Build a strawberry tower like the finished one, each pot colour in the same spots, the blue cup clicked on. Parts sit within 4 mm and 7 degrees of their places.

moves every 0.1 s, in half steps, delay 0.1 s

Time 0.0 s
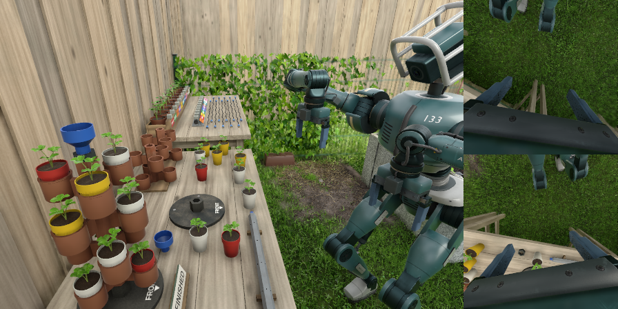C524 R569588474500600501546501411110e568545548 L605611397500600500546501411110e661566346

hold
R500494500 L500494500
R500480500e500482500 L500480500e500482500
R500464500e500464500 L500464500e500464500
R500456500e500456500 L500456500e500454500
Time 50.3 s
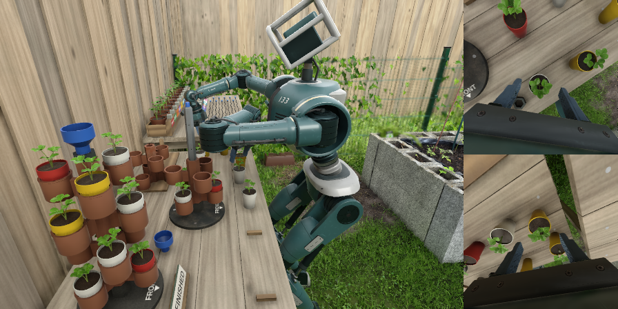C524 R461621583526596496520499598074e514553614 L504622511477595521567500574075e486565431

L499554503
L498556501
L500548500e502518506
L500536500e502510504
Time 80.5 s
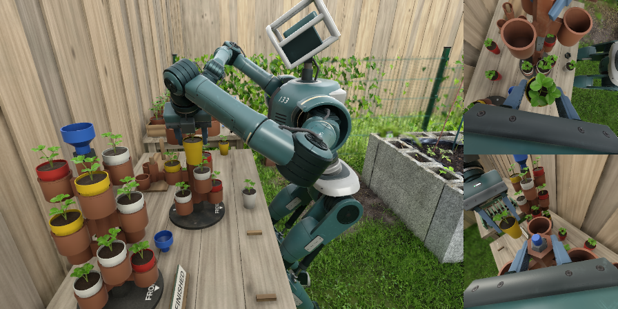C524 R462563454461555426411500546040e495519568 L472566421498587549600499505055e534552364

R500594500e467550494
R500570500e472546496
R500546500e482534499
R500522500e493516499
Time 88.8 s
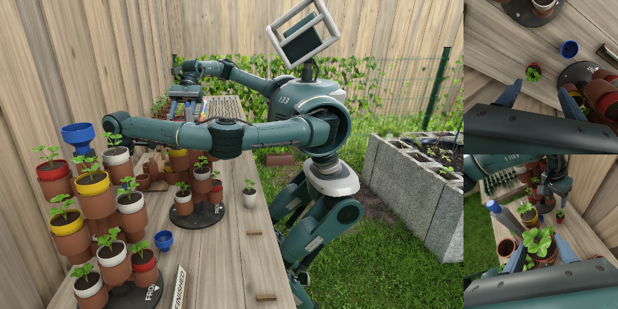C524 R454566471486572432402500520055e489536578 L419610420493600497530499405072e495557399

L473558514496530521500
L479548511496528521500
L486532508497524519500
L493518505499518513500
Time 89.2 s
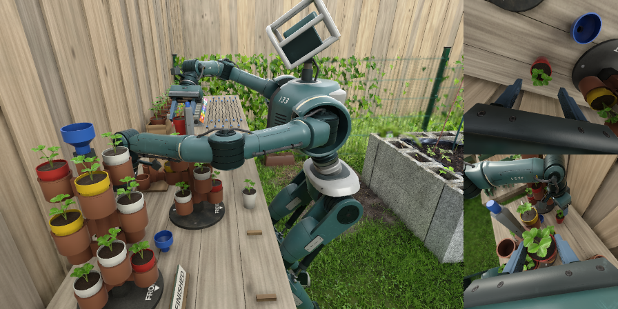C524 R454566471486572432402500520055e489536578 L415621423478598497509499400072e497562396

L498508501500510506500
hold
hold
R499518498
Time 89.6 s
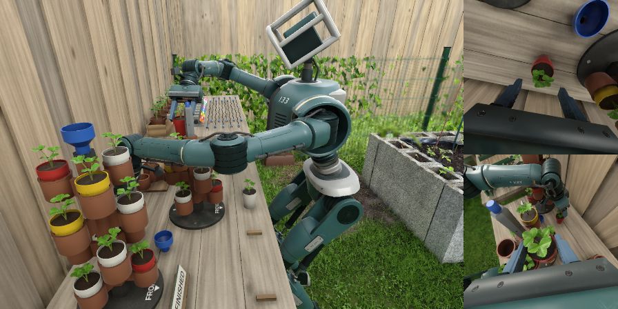C524 R454566471486572432402500520055e489536578 L414622423475597498505499400072e498563395

R499536498
R497548499
R498550501
R500544500
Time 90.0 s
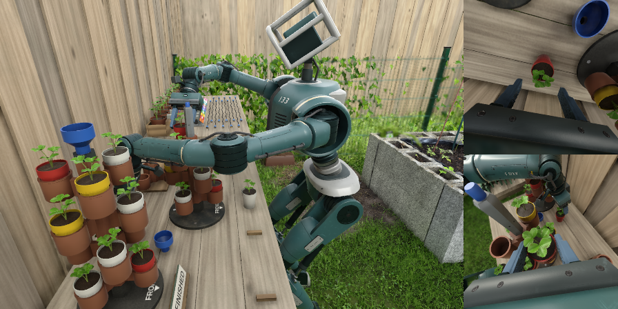C524 R454575470486572432402500520055e488540578 L414622423475597498505500400072e498563395

R500536500e499506503
R500520500
hold
hold
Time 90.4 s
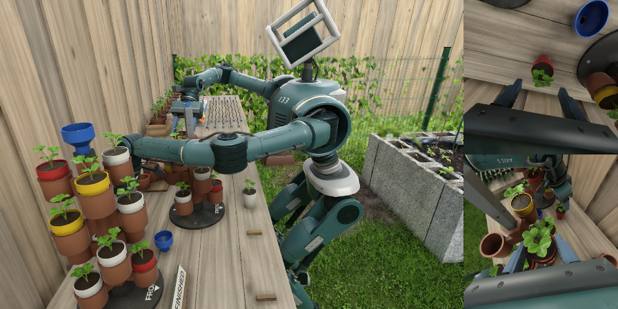C524 R454580470486571432402500520055e488541579 L414622423475597498505500400072e498562395

R500500500499500498517
hold
hold
hold
R502496504
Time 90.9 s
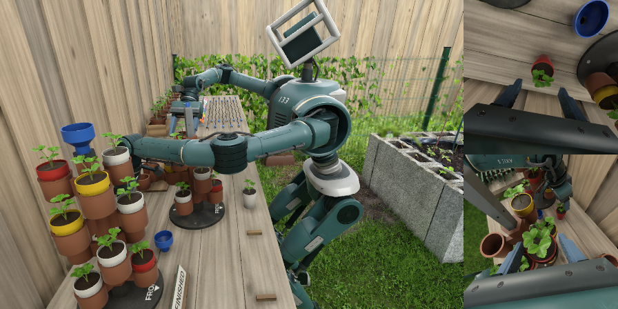C524 R454580470486571431402501520072e488541579 L415622423475597498505500400072e498563395

R505478522
R508462544501502502500
R506476571503508501500
R501502589504514498503
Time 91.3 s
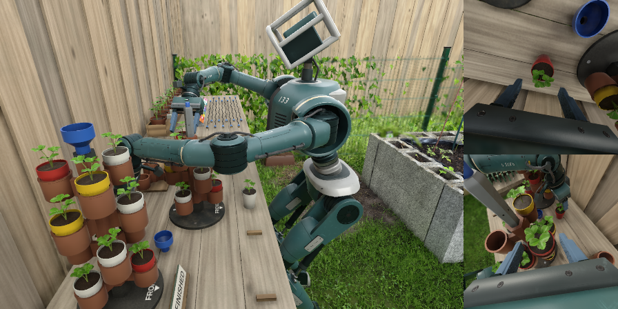C524 R455575477485572432402500521072e492540586 L414622423475597498505500400072e498563395

R496520597506514498500
R496530599506512498500
R496538597507514497500
R495542596507516497500e547518554
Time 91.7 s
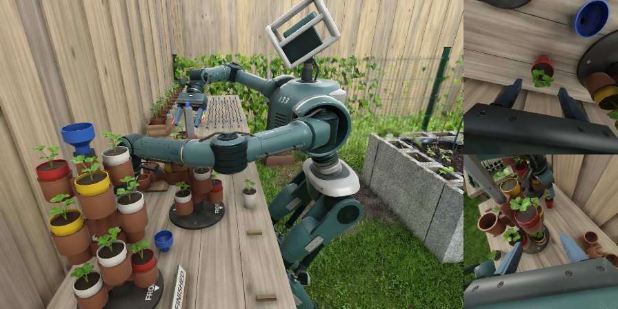C524 R454579498479574436405500531075e502544601 L415622423475597498505500400072e498563395

R494546594509520496500e549512549
R495550591511522495500
R497556590512524493500
R500560587512524493500
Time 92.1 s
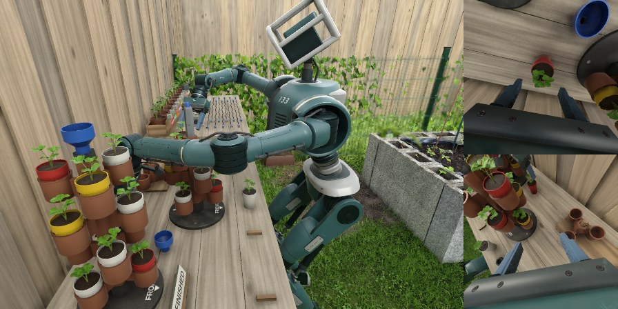C524 R453591521471580447412500548075e512548611 L415622423475597498505500400072e498563395

R503564584512522493500
R504564581510518493500
R506564582508514494500
R507562584507512495500e545518524
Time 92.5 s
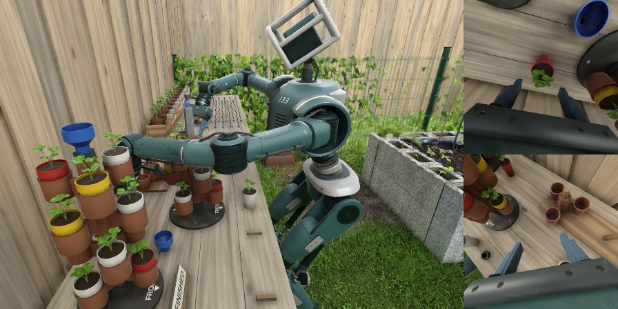C524 R454605539469585457420500560075e521554618 L414622423475597498505500400072e498563395

R506562582507510495500e544518523
R505560578505510496500
R504554561503510497500
R503542544502508499500
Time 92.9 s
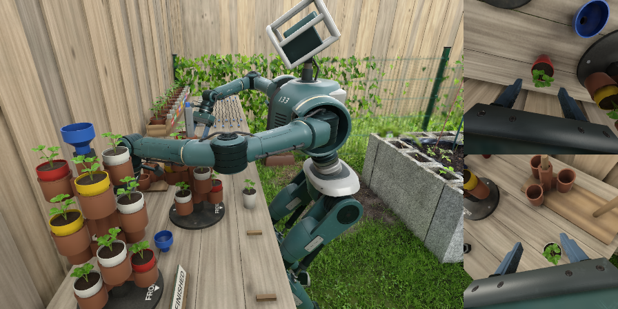C524 R455617554468587462424501565075e530558622 L414622423475597498505500400072e498563395

R503524523
hold
R500500500
hold
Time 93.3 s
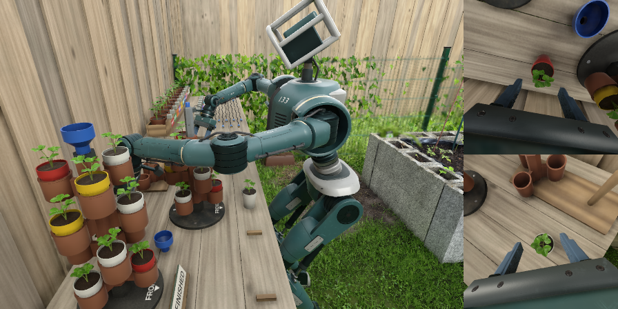C524 R455621558468587463426501567075e532559623 L415622423475597498505500400072e498562395

R500502500
R499522498
R497542499
R498554501
R500556500
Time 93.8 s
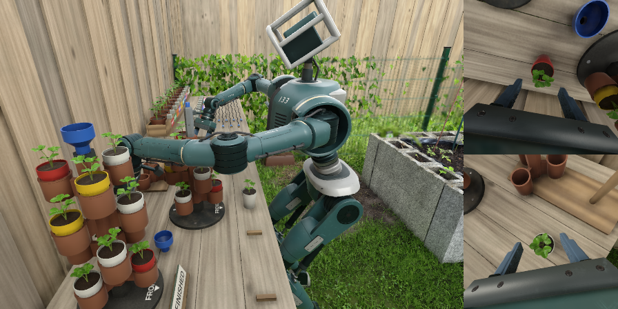C524 R455627558468587463426501567075e530560622 L414622423475597498505500400072e498562395

R500548500
R500534500
R502518499
hold
